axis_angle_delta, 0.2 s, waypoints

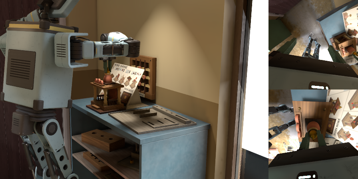R 430 -104 256, 0 1 -100, 99 -10 0, 26. L 335 294 420, 0 0 -100, 46 -89 0, 110. Base. Camera -1262 -1600 610, 78 59 -21, 60 -80 0

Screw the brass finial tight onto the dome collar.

right position: 0.0 0.0 0.1; rotation: 0.00 0.00 -1.00 16.3; gripper: 0.0
left position: 0.0 0.0 0.0
